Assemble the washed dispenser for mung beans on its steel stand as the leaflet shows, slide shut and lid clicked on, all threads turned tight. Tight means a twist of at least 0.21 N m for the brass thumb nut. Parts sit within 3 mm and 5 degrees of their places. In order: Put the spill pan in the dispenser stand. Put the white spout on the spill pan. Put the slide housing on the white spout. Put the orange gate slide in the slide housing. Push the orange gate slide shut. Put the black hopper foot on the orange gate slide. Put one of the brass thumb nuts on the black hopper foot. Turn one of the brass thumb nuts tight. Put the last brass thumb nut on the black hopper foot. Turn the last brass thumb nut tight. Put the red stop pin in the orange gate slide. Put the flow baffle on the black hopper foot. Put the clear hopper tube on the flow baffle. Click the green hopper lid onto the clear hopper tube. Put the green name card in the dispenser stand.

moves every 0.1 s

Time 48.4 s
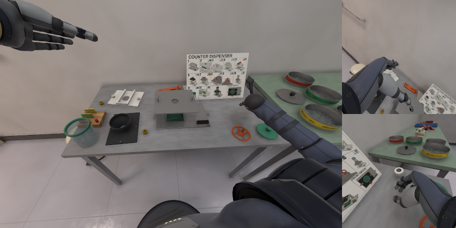C547 R608620379491579560599501514016t515531625i524562626m506562626r490540566l479539560e620590273 L444519329555544571580498439096t515512623i521394624m504394625r487393622l472396602e375542255 E479547

R549500520496509500500e500489516
R549502520496509499500e499490518
R547504519496509499500e497491520
R541504517497508499500e495494519
R534505514497506499500e494497517
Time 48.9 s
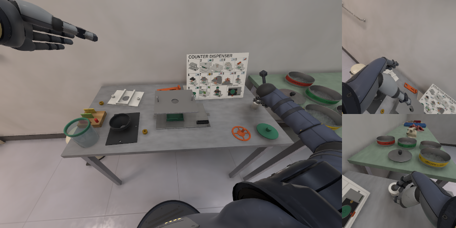C547 R633621390500584555600501498016t515531625i524562626m506562626r490540566l479539560e619585283 L444519329555545571580498439096t515512623i521394624m504394625r487393622l472396602e375542255 E479547

R525505510498504499500
R516505507499503499500
R508503504
R502501502500501499500
hold
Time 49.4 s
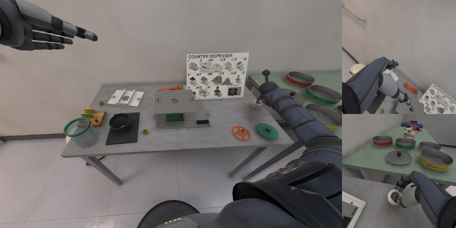C547 R639623393503584553600500494016t515531625i524562626m506562626r490540566l479539560e617585287 L444519329555545571580498439096t515512623i521394624m504394625r487393622l472396602e375542255 E479547

hold
hold
Rt500495501i500506502m500497497
Rt500482502i498521503m499486485
Rt500468501i497533501m499480466
Rt501463497i494534496m501486458
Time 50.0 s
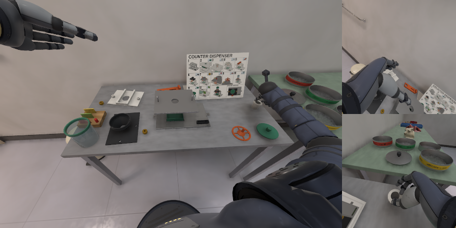C547 R639623393504584554600500494035t515515627i523583629m505547609r490540566l479539560e616586287 L444519329555545571580498439096t515512623i521394624m504394625r487393622l472396602e375542255 E479547

Rt500473496i494523495
Ri494510496m501500485
Rm500500495
Rm500501496
hold
